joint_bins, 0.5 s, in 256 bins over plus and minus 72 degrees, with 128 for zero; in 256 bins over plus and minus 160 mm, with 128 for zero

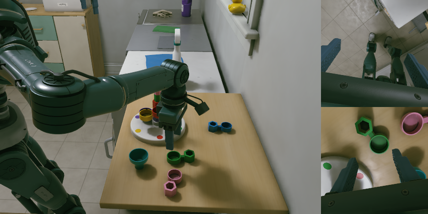R joints 106 90 -116 104 -94 79 72, 365 -490 79, 2 -1 -100, -85 -53 -1, 60. L joints 123 41 -102 96 -65 97 -125, 446 185 311, 0 0 -100, 0 -100 0, 110. Torso joints 477. Base. Camera -20 -937 573, 50 67 -55, 80 -60 0

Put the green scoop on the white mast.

124 129 125 128 122 120 123 139 128 128 128 128 128 128 128 255 128 128 128 128
